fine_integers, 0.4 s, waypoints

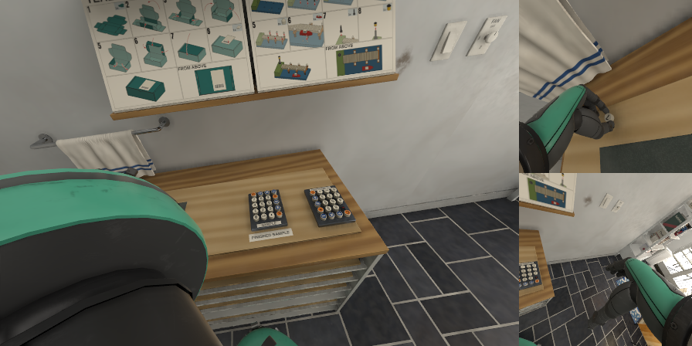R 482 -72 1281, 0 0 -100, 100 0 0, 96, tips 15 -12 123, 21 106 124, 4 106 125, -13 107 122, -28 104 102. L 112 806 785, 1 1 -100, -46 -89 -1, 7, tips 15 -32 125, 15 -63 126, 6 -44 74, -10 -40 66, -21 -39 59. Base. Head 43 34. Camera 130 61 1282, 51 56 -65, 67 -73 -10
48186,-7200,128064,22213,22205,9,9600,1494,-1202,12307,2112,10564,12425,394,10632,12533,-1255,10667,12163,-2815,10435,10223,11150,80555,78528,-30436,7362,-103,650,1509,-3188,12489,1505,-6306,12623,643,-4370,7423,-970,-4030,6580,-2142,-3883,5944,0,0,0,7497,6009

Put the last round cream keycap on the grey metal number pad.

48178,-7248,128062,22214,22208,17,9600,1492,-1200,12307,2112,10562,12425,393,10631,12533,-1256,10665,12164,-2815,10434,10224,18830,79153,81350,-30548,6919,-93,0,1609,-4180,12085,1709,-5286,12212,645,-4387,7028,-968,-4030,6199,-2043,-3883,5644,5,-14,-4,7495,6006
